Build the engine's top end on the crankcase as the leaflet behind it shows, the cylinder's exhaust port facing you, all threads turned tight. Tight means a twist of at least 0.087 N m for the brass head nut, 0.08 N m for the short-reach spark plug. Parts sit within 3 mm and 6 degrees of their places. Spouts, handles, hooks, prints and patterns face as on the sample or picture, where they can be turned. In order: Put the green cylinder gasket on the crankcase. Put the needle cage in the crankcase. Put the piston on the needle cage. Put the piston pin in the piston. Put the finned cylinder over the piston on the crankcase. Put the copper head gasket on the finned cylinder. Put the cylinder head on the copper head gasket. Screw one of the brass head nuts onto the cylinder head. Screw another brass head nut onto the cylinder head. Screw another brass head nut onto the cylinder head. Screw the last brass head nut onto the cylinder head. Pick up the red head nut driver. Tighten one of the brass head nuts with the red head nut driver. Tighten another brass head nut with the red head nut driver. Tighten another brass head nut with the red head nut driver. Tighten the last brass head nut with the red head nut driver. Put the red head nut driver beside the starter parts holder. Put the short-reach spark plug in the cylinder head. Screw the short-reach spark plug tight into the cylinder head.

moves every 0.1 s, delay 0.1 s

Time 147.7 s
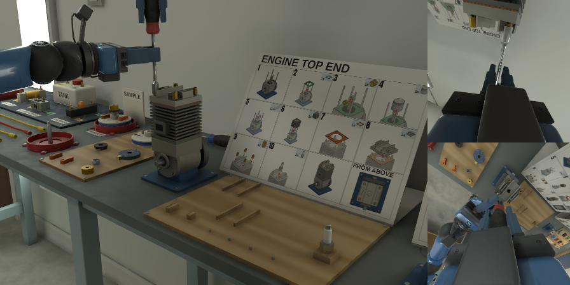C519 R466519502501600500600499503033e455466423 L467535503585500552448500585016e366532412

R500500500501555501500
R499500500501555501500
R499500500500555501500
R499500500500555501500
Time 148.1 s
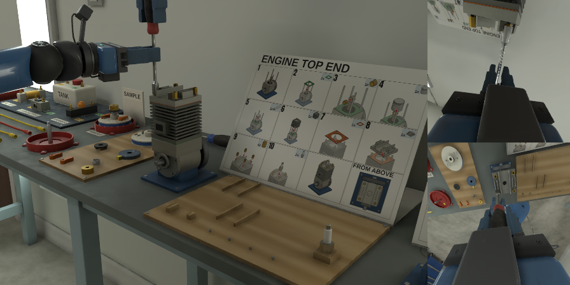C519 R466519502501600500569499427033e455466423 L467535503585500552448499585016e366532412

R499500500500555500500
R499500500501556500500
R500500500501556500500
R500500500501555501500
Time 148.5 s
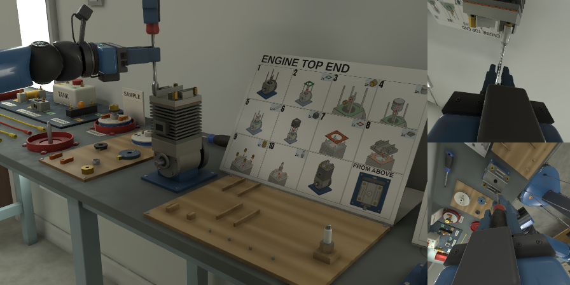C519 R466519502501600500491500400033e455466423 L467535503585500552448500585016e366532412

R500500501501555501500
R500500501500555500500
R499500501500555500500
R499500500501555500500
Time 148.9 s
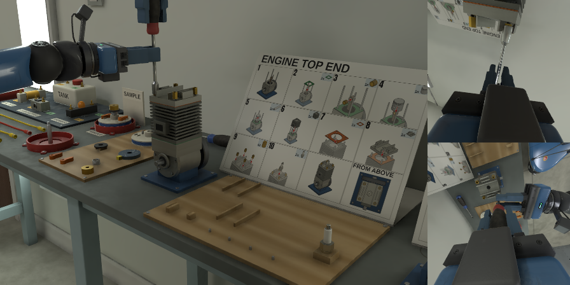C519 R466519502500600499420500440033e455465424 L467535503585500552448499585016e366532412

R500500500501551500515
R500500500500532500500
R500500500500511500500
hold
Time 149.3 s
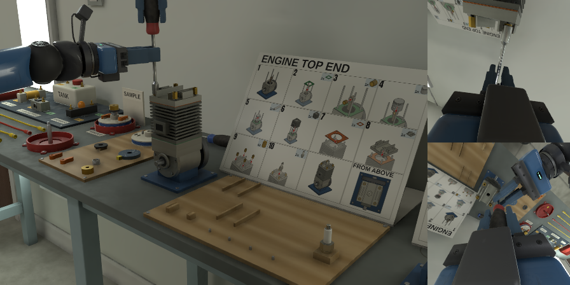C519 R466520502500600499400500496035e455465424 L467535503585500552448500585016e366532412

hold
hold
R500500500500496500500
R500500500500477500500
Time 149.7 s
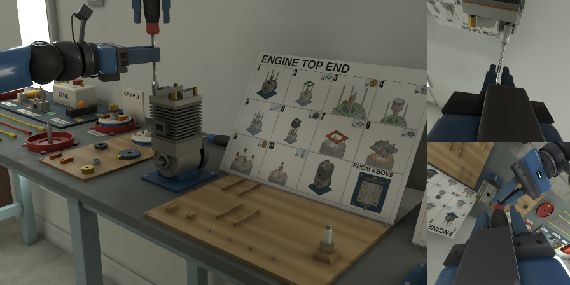C519 R466520502500600500400500495048e455465423 L467535503585500552448500585016e366532412

R500499500500456500500
R500499500500447500500
R500499500500446500500
R500500500500445500500
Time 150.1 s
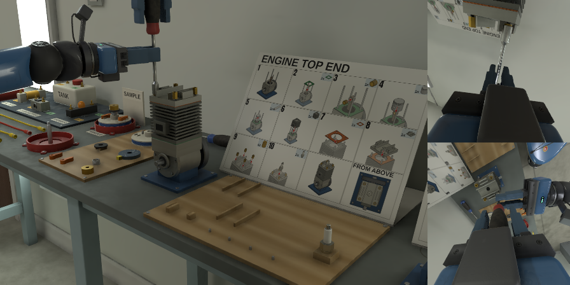C519 R466520502500600499423500436048e455465424 L467535503585500552448500585016e366532412

R499500499500445500500
R499500499500445500500
R500500500500445500500
R501499500500446500500
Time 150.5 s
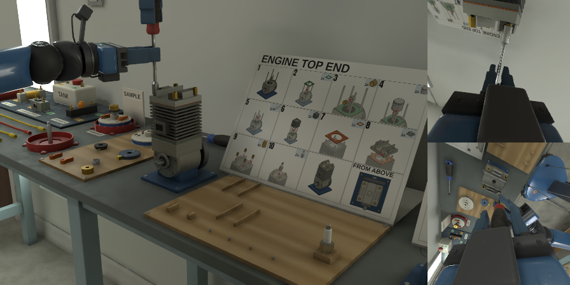C519 R466520502501600500497500400048e455466423 L467535503585500552448500585016e366532412

R500499500500445500500
R500500499500445500500
R500500500500445500500
R500500500500446500500
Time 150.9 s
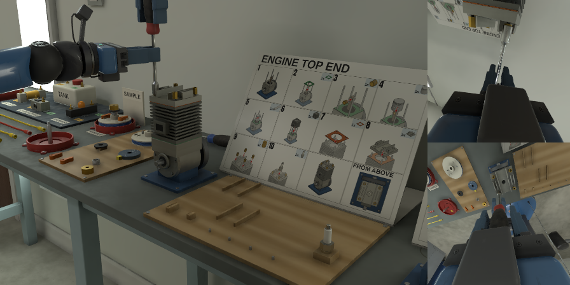C519 R466520502500600501572500431048e455467423 L467535503585500552448500585016e366532412

R500499500500449500460
R500500499499468500460
R500499500500489500460
R499499500
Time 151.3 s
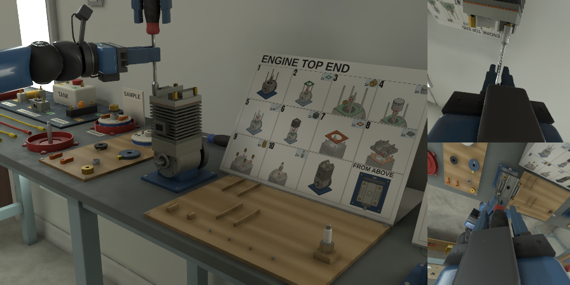C519 R466520502500600500599500483048e455466423 L467535503585500552448500585016e366532412

hold
hold
hold
R500500500500500500460
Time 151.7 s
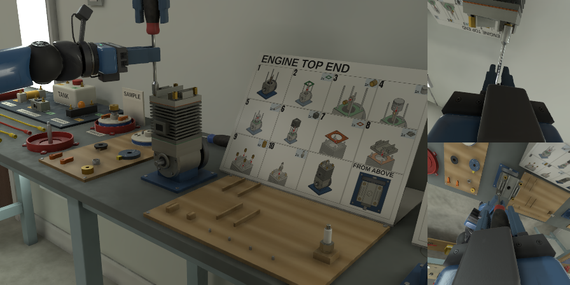C519 R466520502500600501599500483035e455467423 L467535503585500552448500585016e366532412

hold
hold
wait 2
R500500500500523500500 L500500499
R500500500500547500500
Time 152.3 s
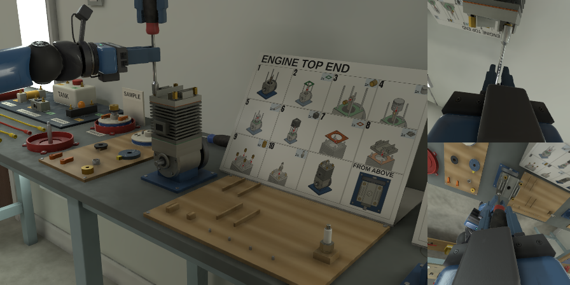C519 R466520502500600501599500483034e455467423 L467535503585500552448500585016e366532412

R500500499500554500500
R500500499500554500500
R500500499499555500500
R500500499499555500500
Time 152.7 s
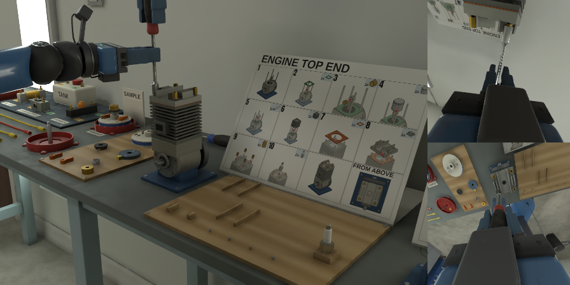C519 R466520503500600501560500420034e455467423 L467536503585500552448500585016e366532412

R499500499500555500500
R499500499500555500500
R499500499500555501500
R499500499500555501500
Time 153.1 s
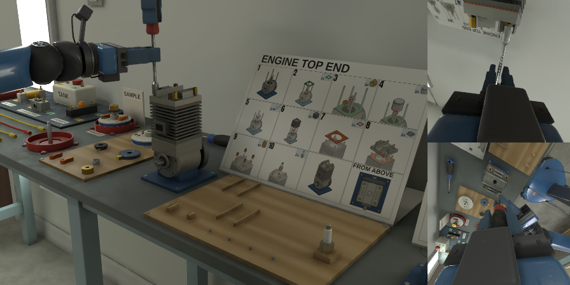C519 R466520503501600500480500402034e455466423 L467536503585500552448500585016e366532412

R499500500500555501500
R499500500500554501500
R499500500500554501500
R499500500500551501514
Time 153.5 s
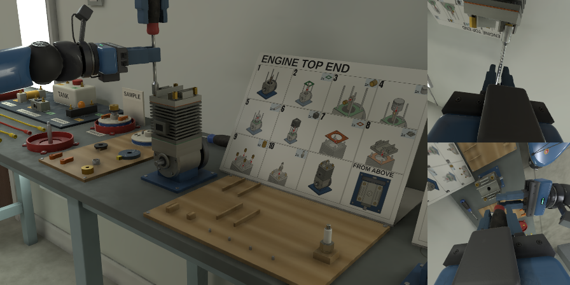C519 R466520502501600500414501449034e455465424 L467535503585500552448499585016e366532412

R499500500501532501500
R499500500501511501500
hold
hold
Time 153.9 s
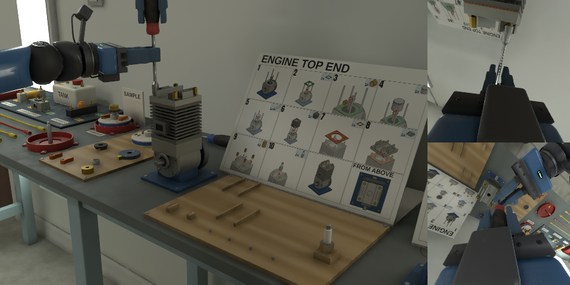C519 R466520502501600500400501496037e455466423 L467535503585500552448500585016e366532412

hold
R500500500500496501500
R500500499500476500500
R500499500500455500500
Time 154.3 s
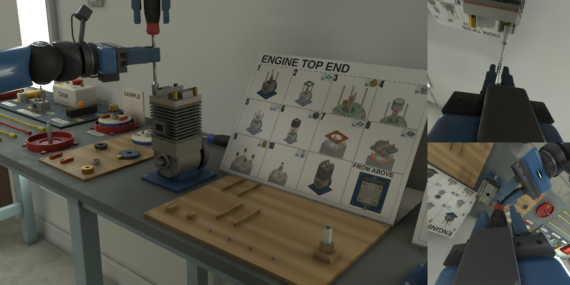C519 R466520502500600500400500495048e455465423 L467535503585500552448500585016e366532412

R500499500500445500500
R500499500500443500500
R500500500500443500500
R500500500500444500500
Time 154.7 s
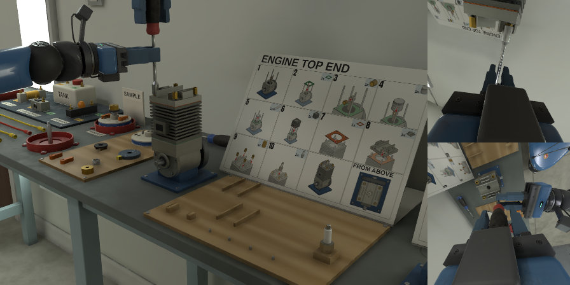C519 R466520502500600500432500426048e455465423 L467535503585500552448500585016e366532412

R500500499500444500500
R500500499500443500500
R500500500500443500500
R500499500500444500500
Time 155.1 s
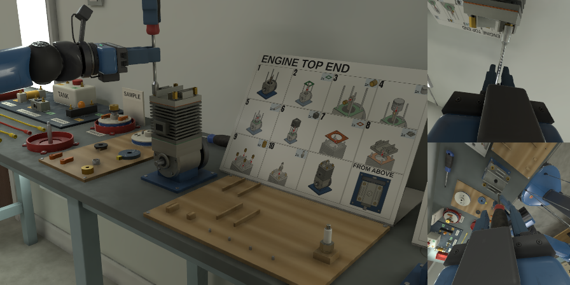C519 R466520502500600500512500401048e455466423 L467535503585500552448500585016e366532412

R500499500500444500500
R500500499500443500500
R500499499500443500500
R499499500500444500500
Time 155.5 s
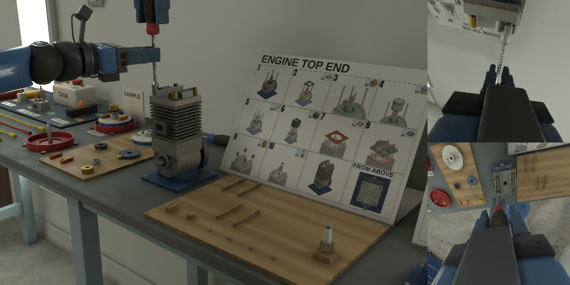C519 R466520503500600500577500436048e455467423 L467535503585500552448500585016e366532412

R499499500500444500500
R500500500500444500500
R500500500500444500500
R500499500500443500500
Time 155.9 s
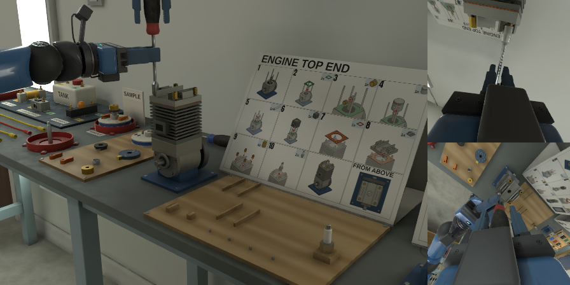C519 R466520502500600500596500527048e455466423 L467535503585500552448500585016e366532412

R500500499500443500500
R500500499500443500500
R500500500500444500500
R500499500500444500500
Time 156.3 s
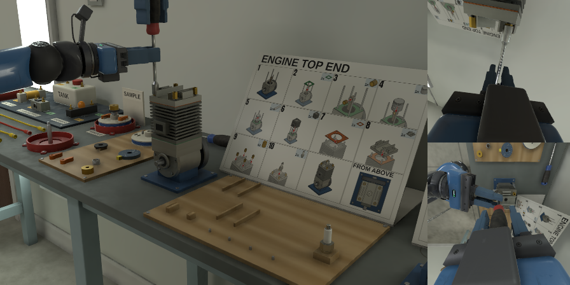C519 R466520502499600500541500591048e455466423 L467535503585500552448500585016e366532412

R499500500500444500500
R499500500501443500500
R500499500501443500500
R500500499500447500460
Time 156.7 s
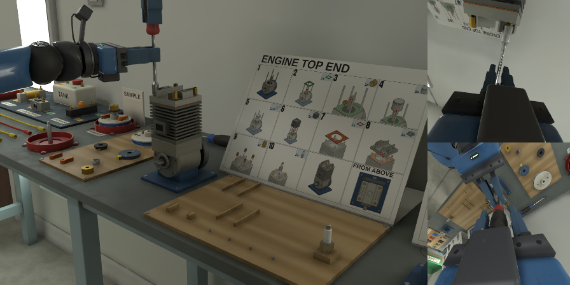C519 R466520503499600500458500591048e455465423 L467535503585500552448500585016e366532412

R500500499500467500460
R500500500500489500460
hold
R500499500500500500460
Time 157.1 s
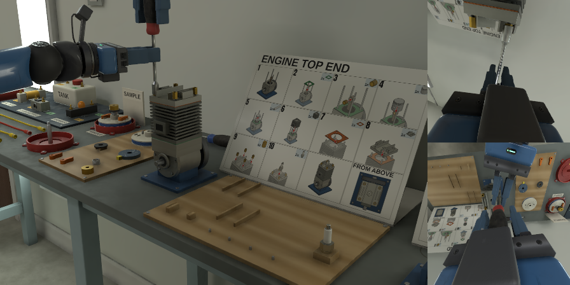C519 R466520502500600500419500559048e455465423 L467535503585500552448500585016e366532412

R500499500500500500490
R500499500500505500490
R500499500500525500490
R500499500500545500500
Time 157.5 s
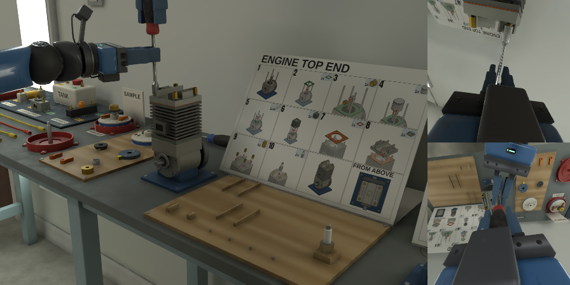C519 R466520502500600499421500561033e455465424 L467536503585500552448500585016e366532412

R500499499500554500500
R500499499500556500500
R499499499500556500500
R499499499500557500500
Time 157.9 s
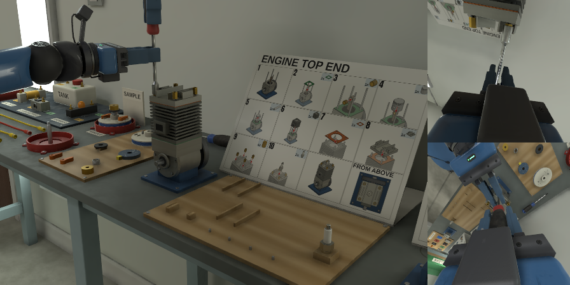C519 R466520503499600500485500599033e455466423 L467536503585500552448500585016e366532412

R499499500500557500500
R499499500500556500500
R499499500500556500500
R500499500500557501500
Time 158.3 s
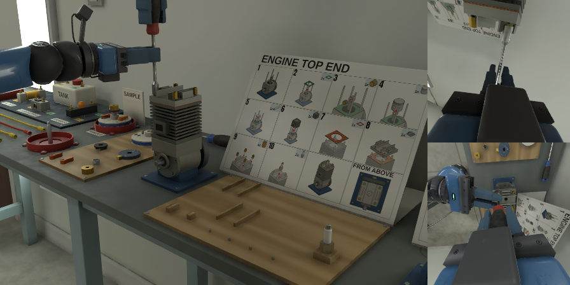C519 R466520502500600501565499576033e455467423 L467535503585500552448500585016e366532412

R500500499500557501500
R499500499500556501500
R499500500500556501500
R499499500500557501500
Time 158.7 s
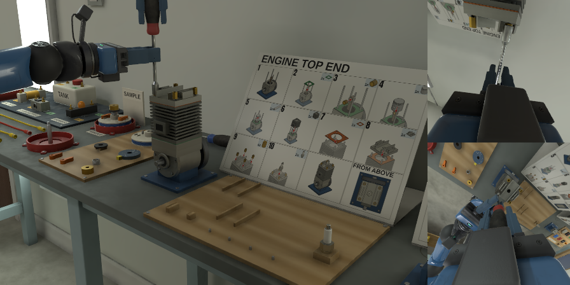C519 R466520502501600500600499500033e455467423 L467536503585500552448500585016e366532412

R499499500500557501500
R499499500501557501500
R499499500501556500500
R499500500501556501500
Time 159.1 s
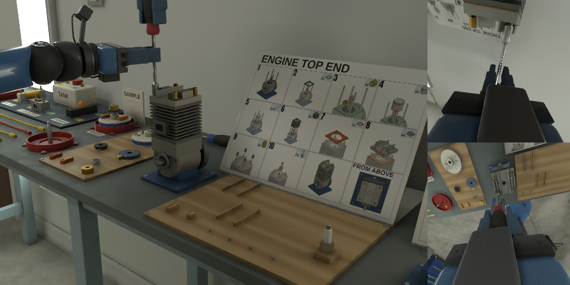C519 R466520502501600500565499424033e455466423 L467536503585500552448500585016e366532412

R499500500501557501500
R499500501501557501500
R499500501500556500500
R499500501501556500500
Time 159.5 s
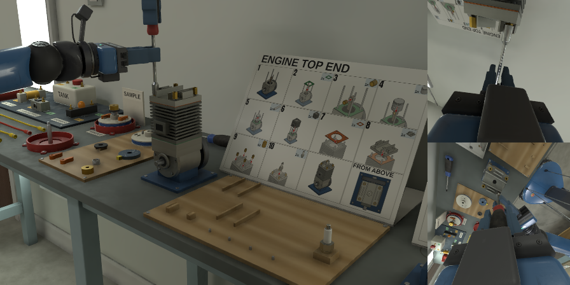C519 R466520502501600500495500400033e455466423 L467535503585500552448499585016e366532412

R500500500501557500500
R500500501501557500500
R500500501501557500500
R500500500501553500500
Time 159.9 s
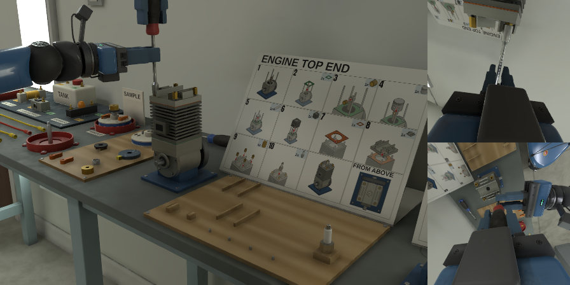C519 R466520502500600499415500448033e455465424 L467535503585500552448500585016e366532412

R500500500501533500500
hold
hold
R500500501500500500500
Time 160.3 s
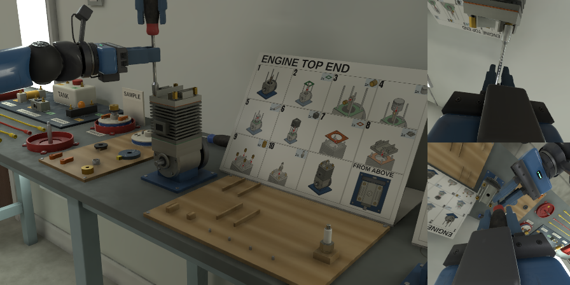C519 R466520502500600500400500496033e455466423 L467535503585500552448500585016e366532412

hold
hold
R500500500501500500515
hold
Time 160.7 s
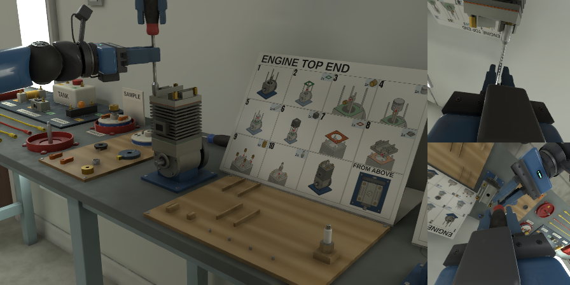C519 R466520502500600499400500496033e455465424 L467535503585500552448500585016e366532412

hold
R500500501500500500500
R500500500500496500500
R500499500500476500500
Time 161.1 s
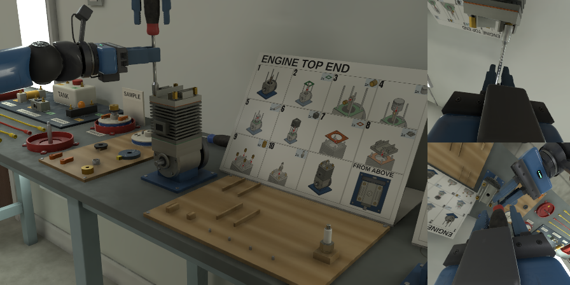C519 R466520502500600500400500496048e455465423 L467535503585500552448500585016e366532412

R500499500500455500500
R500499500500445500500
R500500500500443500500
R500500500500443500500
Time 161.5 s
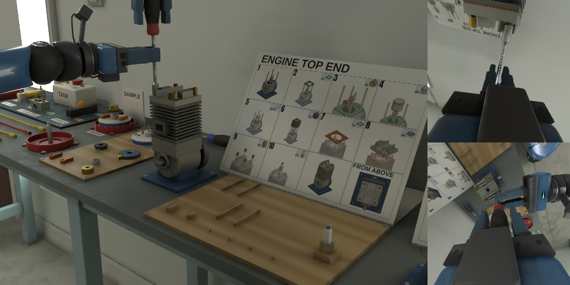C519 R466520502500600499418500443048e455465424 L467535503585500552448500585016e366532412

R500499500500444500500
R500499499500444500500
R500500499500443500500
R500500499500443500500
